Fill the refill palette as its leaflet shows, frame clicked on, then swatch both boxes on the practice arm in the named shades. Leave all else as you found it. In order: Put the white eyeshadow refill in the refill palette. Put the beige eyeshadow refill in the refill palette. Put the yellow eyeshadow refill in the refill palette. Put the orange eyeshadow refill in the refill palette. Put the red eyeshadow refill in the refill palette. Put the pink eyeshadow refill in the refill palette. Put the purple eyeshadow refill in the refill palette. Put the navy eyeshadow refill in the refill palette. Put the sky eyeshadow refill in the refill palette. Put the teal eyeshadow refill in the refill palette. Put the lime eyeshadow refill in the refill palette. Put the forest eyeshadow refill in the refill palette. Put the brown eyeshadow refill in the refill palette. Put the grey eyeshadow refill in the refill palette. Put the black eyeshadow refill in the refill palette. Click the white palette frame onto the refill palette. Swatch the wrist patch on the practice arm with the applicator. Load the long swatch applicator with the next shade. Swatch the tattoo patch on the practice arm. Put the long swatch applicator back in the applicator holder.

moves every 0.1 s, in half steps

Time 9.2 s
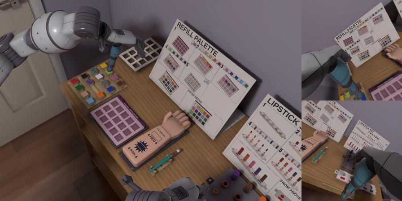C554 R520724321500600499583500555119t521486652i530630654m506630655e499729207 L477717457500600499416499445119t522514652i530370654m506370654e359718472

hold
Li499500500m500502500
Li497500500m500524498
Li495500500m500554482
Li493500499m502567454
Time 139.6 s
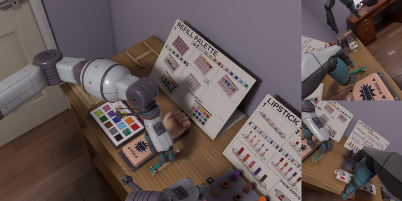C554 R520725321500600499583500555119t521486652i530630654m506630655e499729207 L508750373498600499438499578027t522466653i530418655m506419655e403723455

L518502480t500501500i500501500m500501500
Lt500498500i500504500m500502500
Li500503500
Lt500499500i500501500m499500500
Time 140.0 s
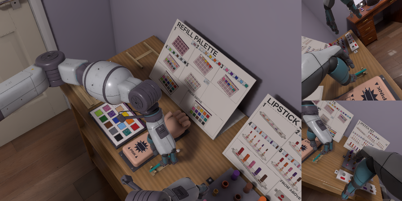C554 R520724321500600499583500555119t521486652i530630654m506630655e499728207 L509750371498600499438500578023t522464653i530421654m506421654e405723454

Lt500497500i500501500m500502500
Lt500498500m500501500
hold
Lt499500500
Lt499500500m500499500
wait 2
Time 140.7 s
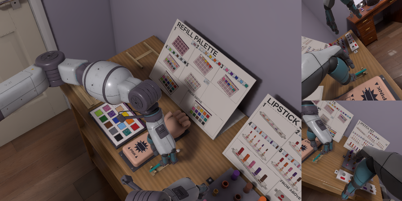C554 R520725321500600499583500555119t521486652i530630654m506630655e499728207 L509750371498600499438500578021t521463653i530422654m506422654e405724454

L499512498
L499528496
L499544496500498500500
L499548496
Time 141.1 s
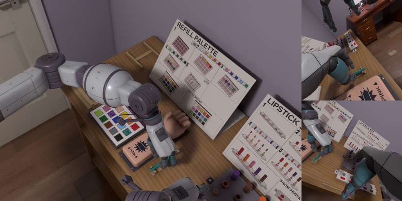C554 R520724321500600499583500555119t521486652i530630654m506630655e499728207 L509755370498600499438500578021t521463653i530422654m506421654e404727453

L498544497
L497532499501500497500
L500518500
hold
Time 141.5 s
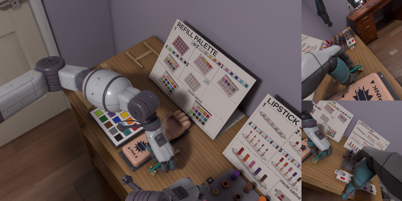C554 R520724321500600499583500555119t521486652i530630654m506630655e499728207 L509762370499600499437500578021t521463653i530422654m506421654e403731453

hold
hold
Lt500497500i500503500m500503500
Lt500495500i500504500m500505500
Li500505500m500505500
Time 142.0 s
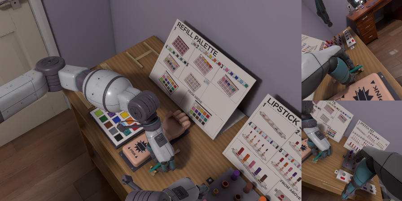C554 R520724321500600499583500555119t521486652i530630654m506630655e499728207 L509762370500600499437500578016t521460653i530424655m506424654e403731453

Lt500496500i500505500m500505500
Lt500496500i500505500m500505500
Lt500496500i500505500m500505500
Lt500501500i500505500m500500499
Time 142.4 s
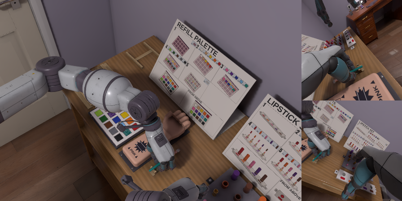C554 R520724321500600499583500555119t521486652i530630654m506630655e499728207 L509762370500600499437501578008t521457654i530429655m506428655e403731453

Lt500495499i500503499m500503499
Lt502484495i500509496m500506497
Lt503473490i500515493m501510496
L498498501t503471488i499517492m501510495
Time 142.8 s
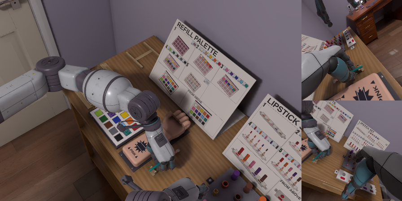C554 R520725321500600499583500555119t521486652i530630654m506630655e499728207 L509762370500600499437500578005t522455653i530431654m506429655e403731453

L498496501m501511495e501488504
L500490500i499517493e502488503
L500484500
L498466501495496506500
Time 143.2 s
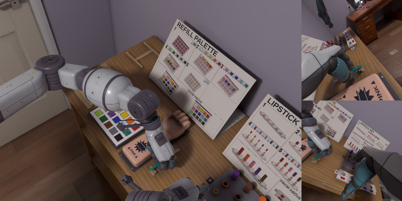C554 R520725321500600499583500555119t521486652i530630654m506630655e499729207 L509760370500600499437500578004t521454653i529431654m506429655e403729454

L496440505486492515500
L483422514476488522500
L462420529471486525500e475482520
L446432545467486530500e456490528
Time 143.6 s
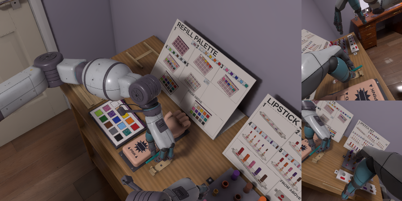C554 R520725321500600500583500555119t521486652i530630654m506630655e499729207 L504746372486598483431503572004t522454653i530430654m506429655e402725456

L438444555464484532500e447502529
L439460559462484533500e437516529
L441468565462484533500e436520527
L444478570465484534500e434522524
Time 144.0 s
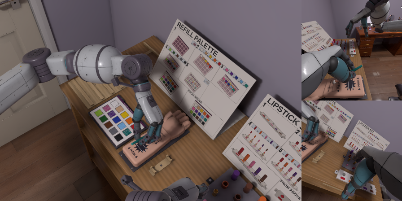C554 R520725321500600500583500555119t521486652i530630654m506630655e499729207 L491735384469584456422504563004t522454653i530430654m506429655e389727462

L444488573467484533500e430522522
L449504570469486529500e432526518
L454526564474490525500e436530513
L469542546481492518500e453530506
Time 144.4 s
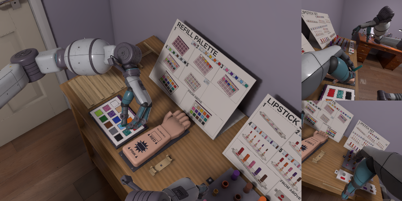C554 R520724321500600500583500555119t521486652i530630654m506630655e499729207 L479734398459565436416500554004t522454653i530430654m506429655e374733466

L483544524490496510500e474522501
L493534507
hold
hold
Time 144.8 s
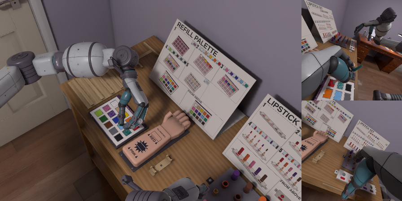C554 R520725321500600500583500555119t521486652i530630654m506630655e499729207 L477741401457560432415499553004t522454653i530430654m506429655e370736466

hold
hold
L500510500502502499500
L499520498
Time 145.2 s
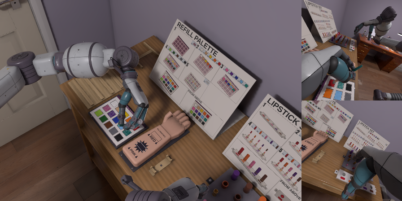C554 R520724321500600499583500555119t521486652i530630654m506630655e499729207 L477742401457560433415499553004t522454653i530430654m506429655e370736466

L499522498
L500518500500502500500
L505510497
L507504493i500519492
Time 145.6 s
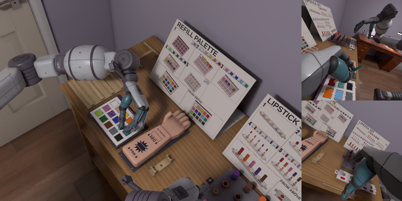C554 R520724321500600499583500555119t521486652i530630654m506630655e499729207 L477745400457561433416499554004t522454653i530430655m506430654e370738465

L502500499
L495500506
hold
L498502504
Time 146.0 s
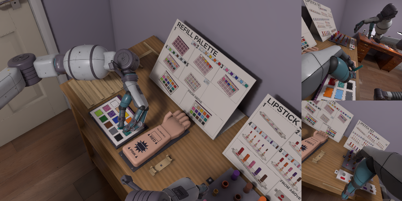C554 R520724321500600499583500555119t521486652i530630654m506630655e499729207 L477745401457561433416499554004t523454653i532431655m506430654e370738465

hold
hold
L500490500
L500478500
L507464495
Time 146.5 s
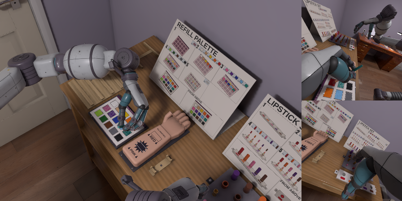C554 R520725321500600499583500555119t521486652i530630654m506630655e499729207 L477743401457561433416499554004t523454653i532431655m506429655e370737465

L517458486e522480500
L535458470e543478495
L554464458e560484485
L567476449e572490477
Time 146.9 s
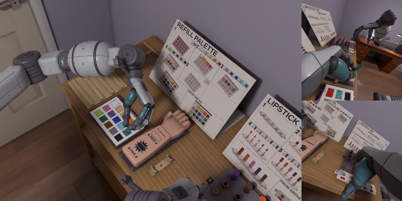C554 R520724321500600499583500555119t521486652i530630654m506630655e499729207 L484734395456560433416499554004t523454653i532431655m506429655e379734464

L570486447e571492473
L566500447e567498470
L558508454
L543518468
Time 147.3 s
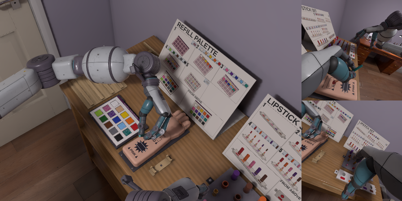C554 R520725321500600499583500555119t521486652i530630654m506630655e499729207 L498734384456560433416499555004t523454653i532431655m506429655e394733458

L525520480
L509520492
L502516499
L500508500501498497500
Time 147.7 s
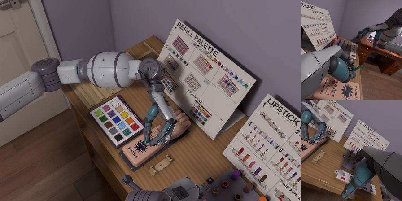C554 R520724321500600499583500555119t521486652i530630654m506630655e499729207 L501738382456560433416499554004t523454653i532430655m506430654e397735455

L500502500
hold
Lt502474489i497520491
L499502503
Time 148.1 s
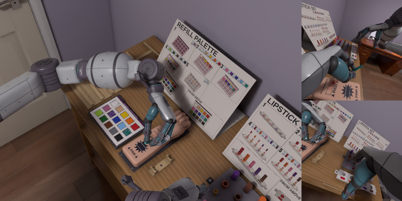C554 R520724321500600499583500555119t521486652i530630654m506630655e499729207 L501738381457561433416500554004t523454653i531430655m506430654e396735456

L493502517498500501500
L484502533
L480502538e476496514
L478502532e476494514
